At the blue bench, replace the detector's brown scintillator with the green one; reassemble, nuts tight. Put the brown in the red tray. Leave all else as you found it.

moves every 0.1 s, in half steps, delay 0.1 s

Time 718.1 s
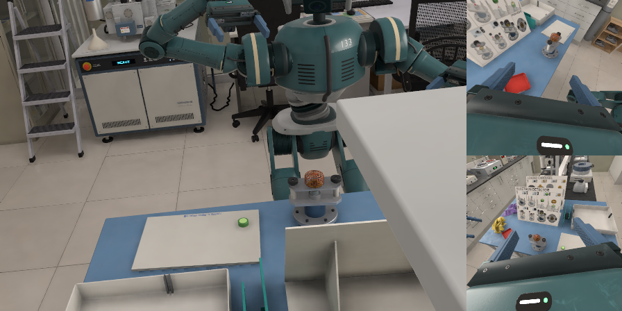C529 R497570526532536412408489462110e425589609 L612620511420547462459504591110e672649581

hold
R500506500 L500506500
R500520500e500520500 L500520500e500518500
R500534500e500536500 L500534500e500536500
R500540500e501542502 L500542500e500544497
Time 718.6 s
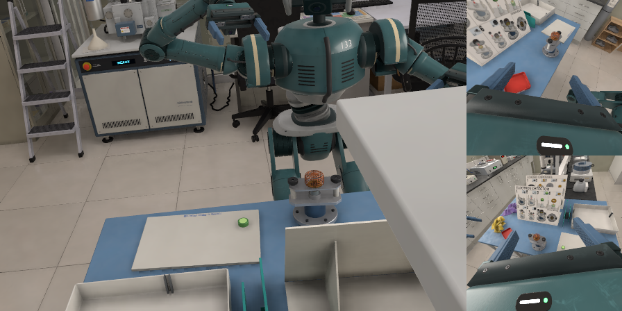C529 R497573526532536412408489462110e424590608 L612623511420547462459504591110e672651581

R500534500e501534502 L500534500e500536497
R500522500e501522502 L500522500e500522497
L500506500
hold
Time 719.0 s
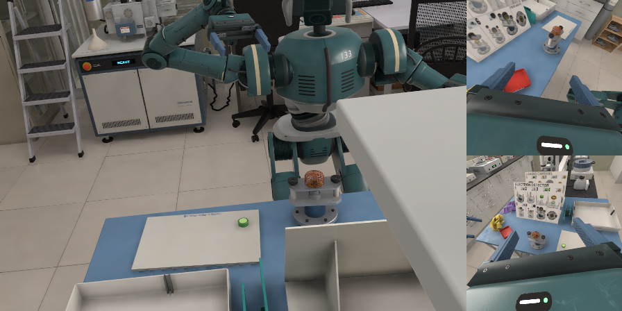C529 R497579526532536412408489462110e425597609 L612629511420547462459504591110e672658581

hold
hold
hold
R496500498500502497500
R488500495503504492500
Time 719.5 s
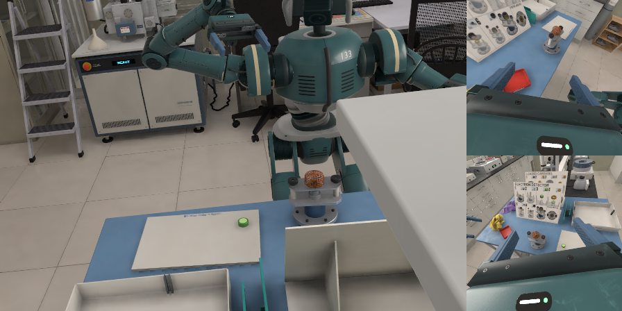C529 R497579526532536412408489462110e425598609 L612629511420547462459504591110e672658581

R476500491507506483500
R466500485510510475500
R455502478514514467500e490532495
R448508474517516459500e491540489
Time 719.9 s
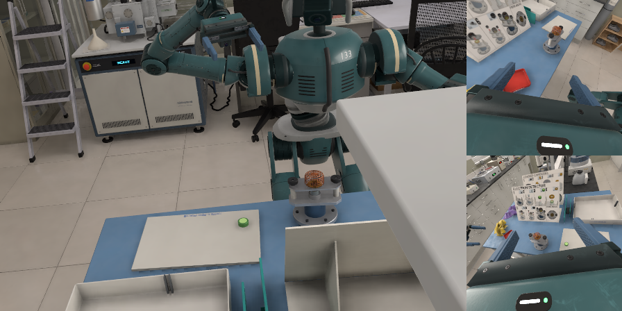C529 R491579524532536413406504467110e424602607 L612629511420547462459504591110e672658581

R442514471522516452500e490552482
R440524462526516445500e492558473
R442534455531518441500
R449544451537516439500
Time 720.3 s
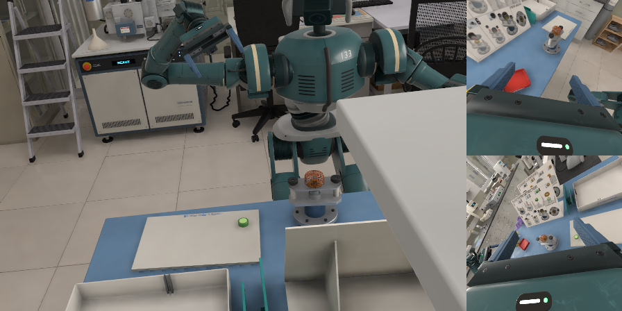C529 R479583517536538415412543481110e422612604 L612629511420547462459504591110e672658581

R463556445543514436500e505560448
R480566438548512437500e511558437
R502574435554510440500e521556423
R526580432558506444500e528550417
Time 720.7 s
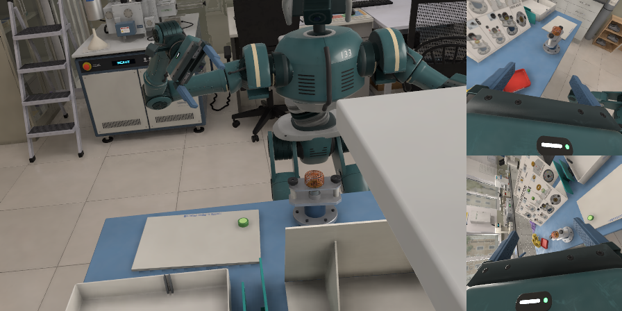C529 R473595505548545425440580509110e423625592 L612629511420547462459504591110e672658581

R550580433563504450500
R575580437565502459500
R598576441566500469500
R614570451567500479500e565500401
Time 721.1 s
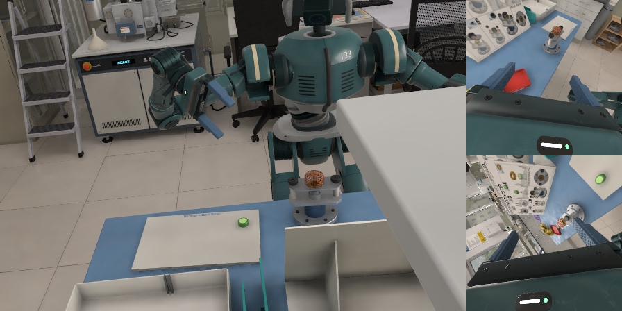C529 R485612491564556447470582549110e431634573 L612629511420547462459504591110e672658581

R623562462567500489500e570486407
R626554475564502500500e575476413
R626548486559504512500e582466418
R618540495554506522500e584450426
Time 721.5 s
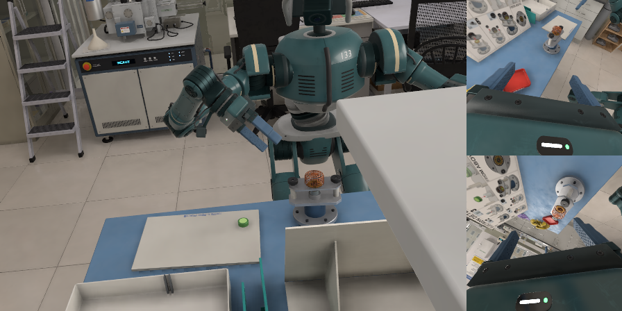C529 R511625484567570477474551582110e445632553 L612629511420547462459504591110e672658581

R605534501546510529500e584444438
R592528505539514535500e584442450 Le499502498
R579520508531518539500e585442460
R563512509524520540500e580438470
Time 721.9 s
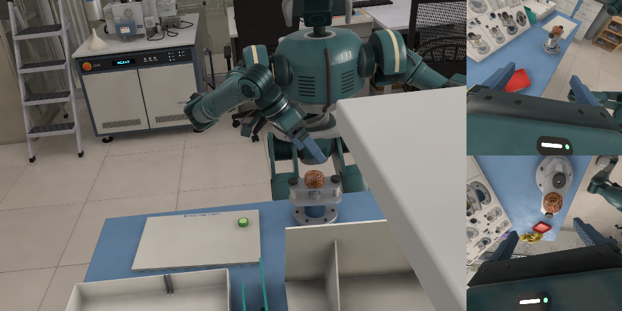C529 R532631484548587498474516595110e464621539 L612629511420547462459504591110e672658580

R549508508517522541500e575440480
R536500505510524539500e565442489
R528498505505524536500e559450494
R518492503501522531500e551458498
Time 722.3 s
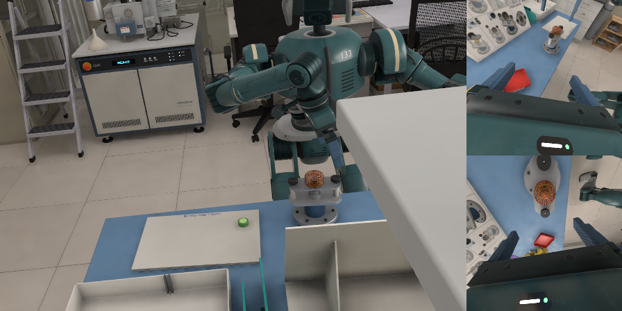C529 R542632485522598503489499599110e480609534 L612629511420547462459504591110e671658581

R513492502500518527500e547462502
R508490501498516523500e538468504
R506490500499514517500e530476503
R503492500498510510500e517486501
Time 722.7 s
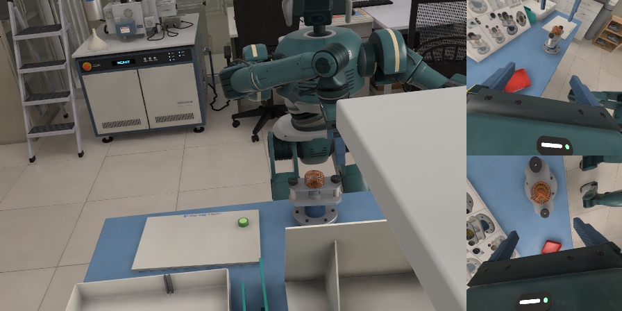C529 R544630486503600501503499600110e490601534 L612629511420547462459504591110e671658581

R500498500498504504500e506494500
R500500500e503496500
hold
R501500502500500500500
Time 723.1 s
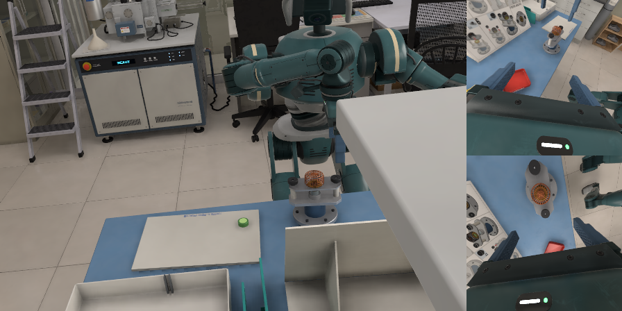C529 R545630486500600500506500600110e492598534 L612629511420547462459504591110e671658581

R500500500
R500504500500500500460
R500510500500500500460
R500518500500500500460e494500500
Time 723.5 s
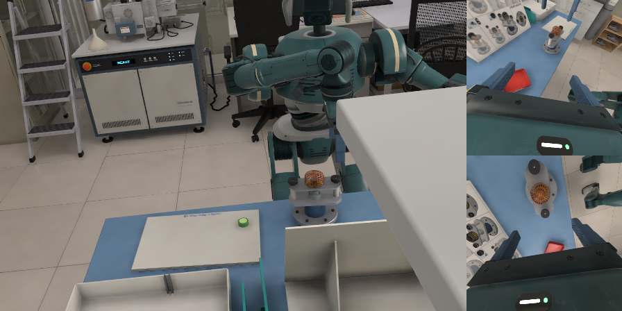C529 R545630486500600500506500600099e492598534 L612629511420547462459504591110e671658581

R500522500500500500460e493496501
R500520500500500500460e493498501
R500520500500500500460
R500520500500500500468
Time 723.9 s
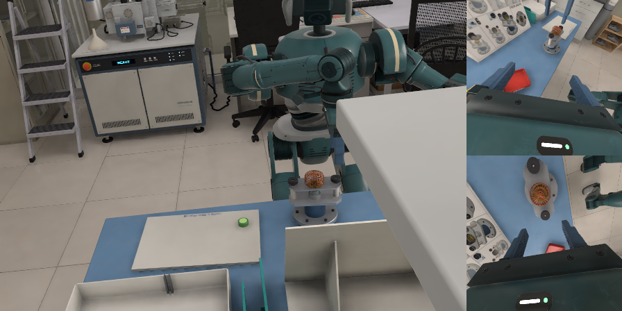C529 R545634486500600500506500600063e490598534 L612629511420547462459504591110e671658581

R500520500
R500516500
R500510500
hold
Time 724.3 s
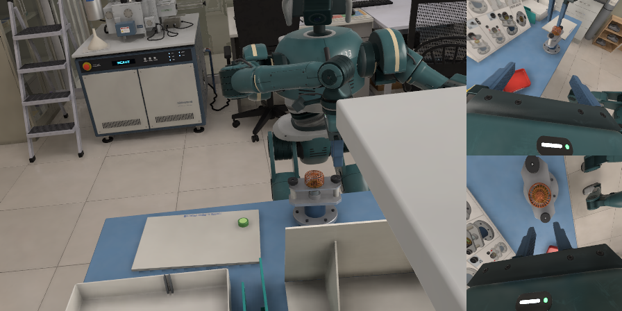C529 R545638486500600500506500600036e489600534 L612629511420547462459504591110e671658581

hold
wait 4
R498526501498506501497
R497552505498510501500
R495560504501510502500
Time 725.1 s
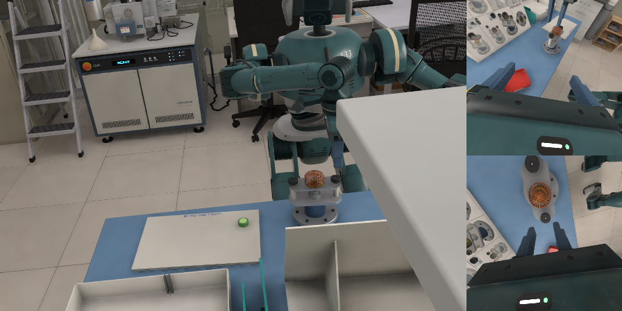C529 R545640486500600499508501600033e489601534 L612629511420547462459504591110e671658581

R497552503
R501538502500504500500
R500528500
R500514500
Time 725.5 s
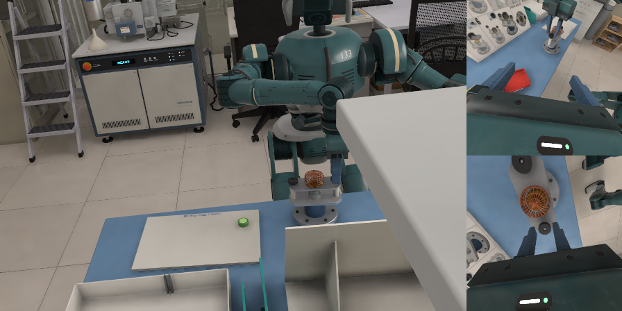C529 R544651486499600500513500599033e486606533 L612629511420547462459504591110e671658581

R498506501
hold
R500500500500500500487
hold
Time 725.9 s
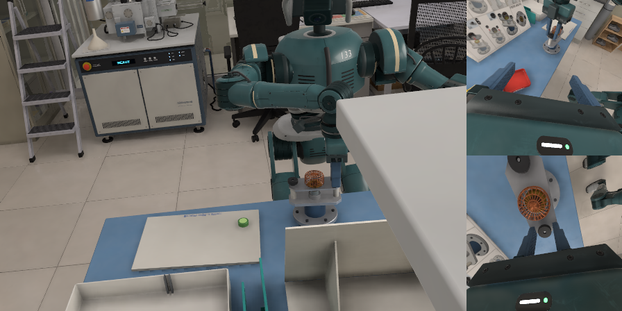C529 R544653487499600500513501599033e486607533 L612629511420547462459504591110e671658581

hold
hold
hold
hold
R499500498500484500492
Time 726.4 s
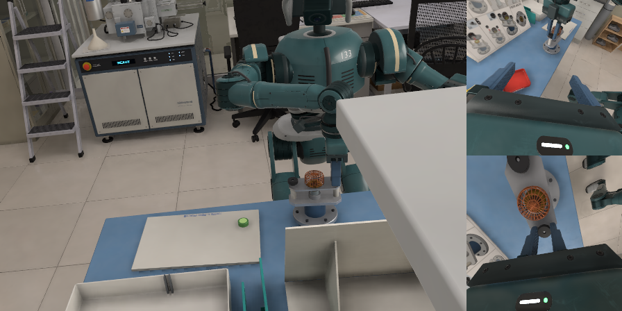C529 R544653487499600500513500599024e486607533 L612629511420547462459504591110e671658581

R499500498500464500500
R499500498500430500500
R499500498499400498500
R500500500500384497500
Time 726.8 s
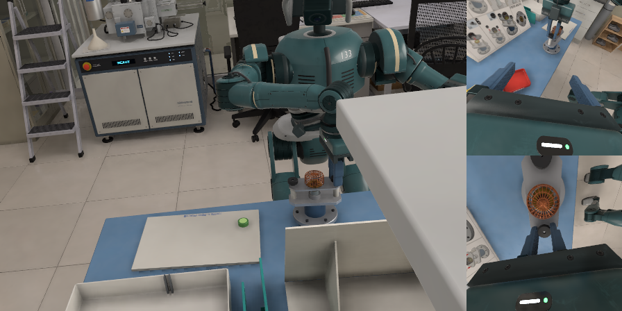C529 R544653487499600500477500597024e486608533 L612629511420547462459504591110e671658581

R500500500499380498500
R500500500499380498500
R500500500499382498500 L500500500
R500500500499382498500
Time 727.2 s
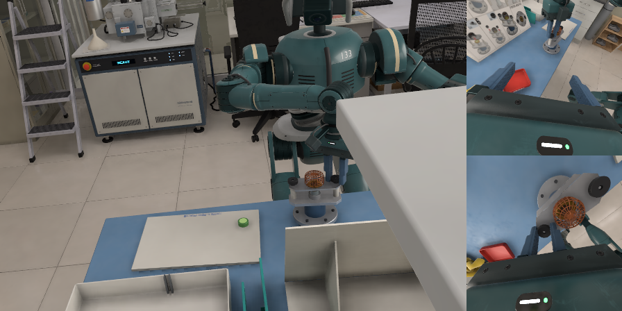C529 R544653486499600500411499546024e486609532 L612629511420547462459504591110e671658581

R498500501499382498500
R497498500499380498500
R497498500502380499500
R497500500502382499500
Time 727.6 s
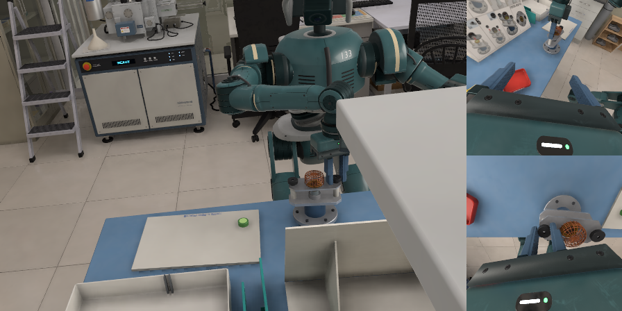C529 R545653486499600500407499463024e486610532 L612629511420547462459504591110e671658581

R497500500500382500500
R497498500499382498500
R497498500499382498500
R496498498500382500500
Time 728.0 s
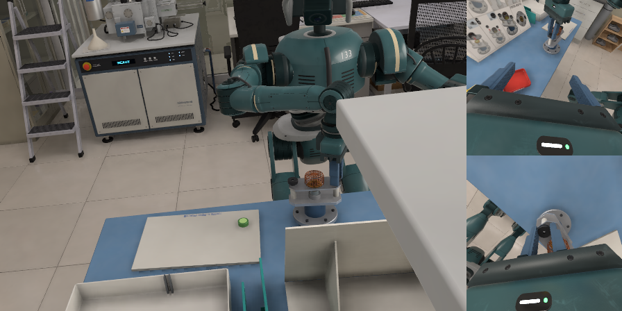C529 R545653487500600500467499406024e486611532 L612629511420547462459504591110e671658581

R496498498500382500500
R496498498500382500500
R496498498500382500500
R496498498499382498500
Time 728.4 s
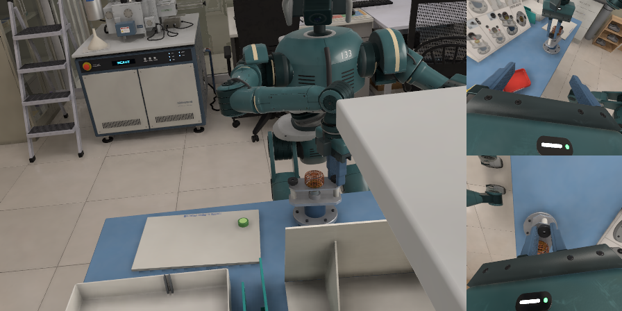C529 R545653487499600500550500413024e486611532 L612629511420547462459504591110e671658581

R496498498499382498500
R497498500499382498500
R497498500499382498500
R497498500499380498500
